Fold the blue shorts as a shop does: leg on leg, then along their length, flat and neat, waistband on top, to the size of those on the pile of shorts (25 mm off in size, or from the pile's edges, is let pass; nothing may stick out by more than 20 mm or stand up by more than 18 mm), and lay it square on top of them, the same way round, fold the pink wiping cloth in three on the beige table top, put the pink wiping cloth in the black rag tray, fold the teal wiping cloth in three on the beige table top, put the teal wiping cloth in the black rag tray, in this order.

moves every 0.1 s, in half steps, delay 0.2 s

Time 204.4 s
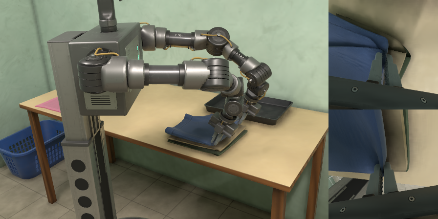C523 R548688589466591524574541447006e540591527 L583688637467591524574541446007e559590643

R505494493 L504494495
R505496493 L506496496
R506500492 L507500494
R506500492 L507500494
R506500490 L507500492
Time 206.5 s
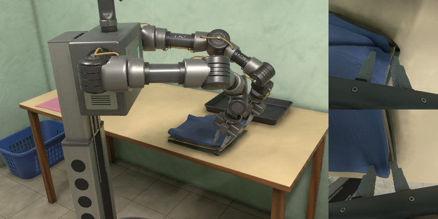C523 R552687584470593522575537445029e540589526 L588687633470593522575537446029e558591638

R511498494494500493500 L510500491494500493500
R513498490495500491500 L510502491493500491500
R513500488494500489504 L513500490493500491504
R513502488492500488500 L513500488491500490500
R513502490491500490500 L513500488491500490500
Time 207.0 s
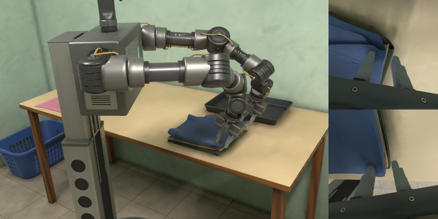C523 R555687582476595518577530444036e540587526 L590687631476596517577530444036e559589643

R513500490491500490500 L515500491492500488500
R513500490493500491500 L515500491494500489500
R513498490493500491500 L513498490493500491500
R513498488493500491500 L512498487493500491500
R513498490493500491500 L513498488493500491500
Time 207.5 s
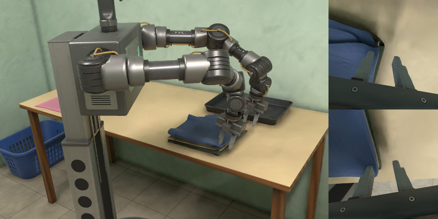C523 R559687580485598511579519442036e540584528 L594687629485598511579519442036e559587649

R512500492495500491500 L513498490493500491500
R510500491495500491500 L512498492494500493500
R510498491494500493500 L509498493496500494500
R507498492496500494500e501502498 L507500494495500496500
R506498496497500497500e502510496 L504500495497500497500e498492504
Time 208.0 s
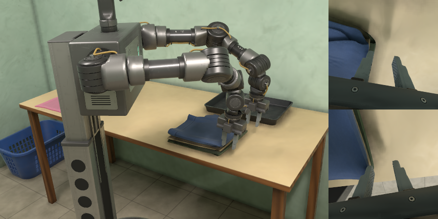C523 R562687577492600506580510441036e540583529 L597686626492599506581510442036e559587653

L503500499499500497500
L501498498
hold
R500500500
hold
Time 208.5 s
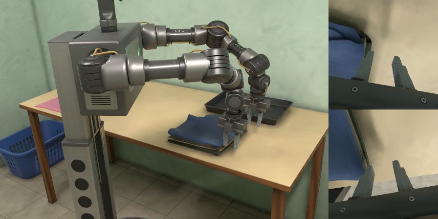C523 R563686577494600504580507441036e540584529 L598686625494600504581507441036e559585654

R501496498 L500496500498500499503
R501490498499500497500 L500488500
R499480497498498495503 L499480502497500497506
R497474497496498494500 L498474504498500495500
R498466495496498494500 L495468507496500494505
R496462494496498494500 L493462508496498494500
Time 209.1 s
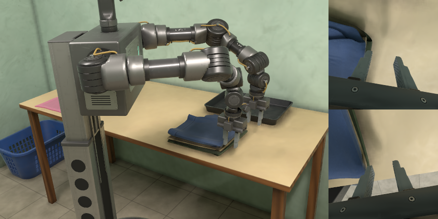C523 R563682576497600502581503442039e540581528 L598682626497600502581504441047e559583658

R495458491497496497500 L492458510496498494505
R494458489497494497500 L489458511
R493458486498494499500 L488456514498498499505
R490460483500494500500 L484456513
R489460480500492500503 L482456518500498500505
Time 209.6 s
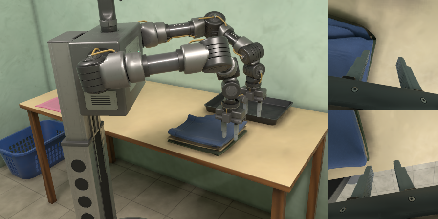C523 R561673574500600500583500445039e540572525 L595673628500600500582500442057e557575667

R488460478500490500500 L479456519
R486460477500488500504 L476456521500498500505
R483460473500488500500 L472456525
R480460470500486500500 L467456528499498502505
R479462467499484502500 L466456529e480464539
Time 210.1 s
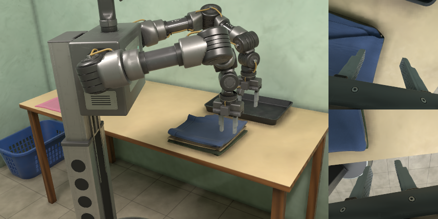C523 R558663568501600500588499452043e539564518 L590662633501600500583499444067e554568676

R476462464499482502500 L464456530500496500505
R475462462500482500500 L460456533
R473464461500482500500 L458458535502496501505
R473466461500482500500 L456458534
R473470461499482502500e481464462 L458462535499498502504
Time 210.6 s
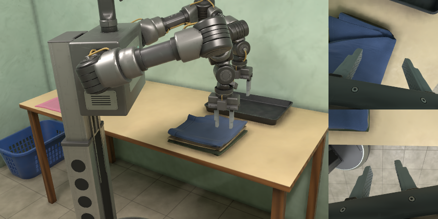C523 R551652558501600500595499467043e536555507 L579650642501600500584499446082e547560688

R475472462499482502500 L460464533499498502500e467472543
R478476465499484502503 L464468530e470472535
R480478470500484500500 L467472528500498500500e473476530
R483484473500486500500 L471478523500498500504
R485486479500490500500 L476484521
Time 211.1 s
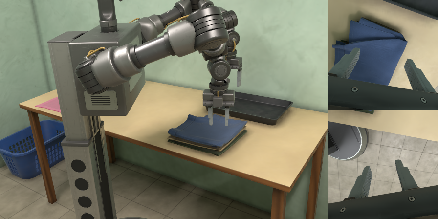C523 R546647550500600500598500480046e531547498 L571642649500600499585499447086e540554698

R491490485500494500500 L484488513
hold
R499500497
hold
L500500500
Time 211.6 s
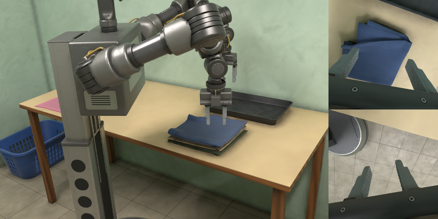C523 R544644547501600500599499485046e529545494 L567640652500600499585499448090e537552702

hold
B500500506
B500500517
B500500532
R500500504 L498500504500498500500 B500500544
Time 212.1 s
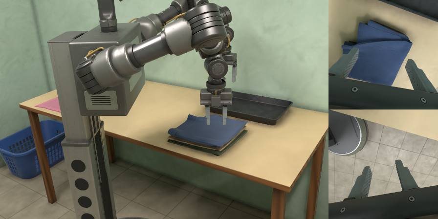C523 R545645548501600500599499487046e531545496 L566639654500600500586500449090e535552704

B500500554
L498500506 B500500562
R499498502500498500500 B500500570
B500500576
B500500579
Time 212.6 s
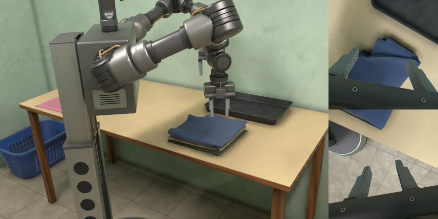C523 R550645571500600500600500508046e547546517 L550640679500600500595500468090e509552721

L497500501 B500500580
B500500579
B500500576
R498500499 B500500569
B500500563
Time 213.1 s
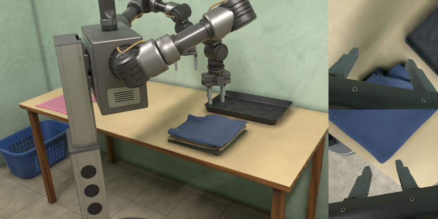C523 R550644604500600500593500536046e562545551 L519640707500600500600500496090e468552736

B500500554
R501500498 L503500499 B500500543
R502500496 L503500497 B500500531
B500500518
hold
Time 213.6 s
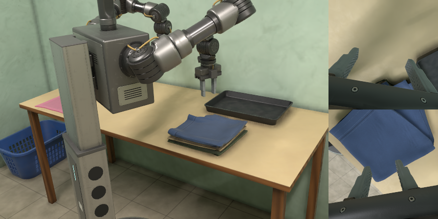C523 R545645624500600500585500553046e567546574 L496640720501600500599499515090e441552739

R502500496500502500500 L503498497
hold
hold
hold
R493504508500496500500
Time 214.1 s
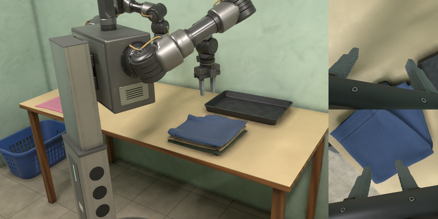C523 R545645625500600500585500553046e567545576 L495640720500600500599500516090e439552739

R486510514500490500503
R478516523500484500500
R473520530500482500505
R466524536500480500500
R465528538500478500503
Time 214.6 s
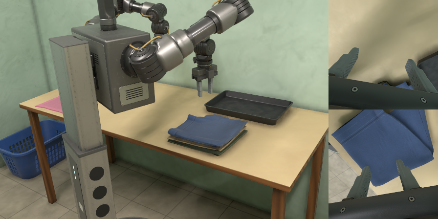C523 R541647629500600500580500560051e565548581 L495640720500600500599500516090e439552739

R465530538500478500500
R466532536500480500503
R467534534500484500500
R467534532500486500503
R467534532500488500500
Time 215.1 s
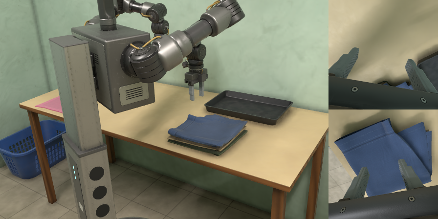C523 R532655638500600500568500573057e560554594 L495640720500600500599500516090e439552739

R467536532500490500503
R466538531502492501500
R468540530502494501503
R470540526
R475538524500498500500
